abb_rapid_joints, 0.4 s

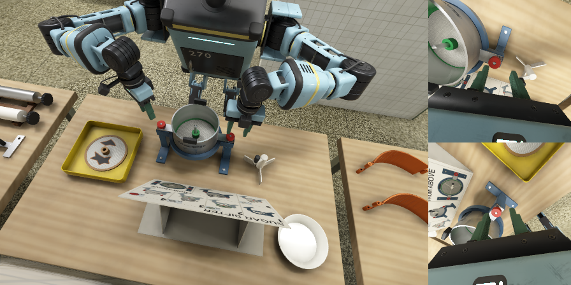R joints 123 44 -78 113 -80 93 110, 465 -158 213, 7 16 -99, -63 -76 -17, 43. L joints 129 41 -88 112 -79 89 -103, 465 147 190, 4 -9 -99, -9 99 -9, 46. Torso joints 398. Base. Camera 897 104 803, -52 -4 -85, -17 98 6
T_ROB_R: MoveAbsJ [123.5,43.8,-77.9,112.8,-80.4,93.3,109.9], vmax, fine, tool0;
T_ROB_R: g_MoveTo 42.5;
T_ROB_L: MoveAbsJ [128.8,40.8,-88.3,111.8,-79.5,89.4,-103.3], vmax, fine, tool0;
T_ROB_L: g_MoveTo 45.8;
Set_torso [397.8];
Set_base [0.0,0.0,0.0];

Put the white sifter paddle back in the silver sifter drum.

T_ROB_R: MoveAbsJ [119.0,60.5,-69.6,121.3,-83.3,83.1,57.7], vmax, fine, tool0;
T_ROB_L: MoveAbsJ [129.5,51.9,-90.2,118.1,-82.9,79.5,-61.7], vmax, fine, tool0;
Set_torso [396.0];
Set_base [-0.1,-0.1,0.0];
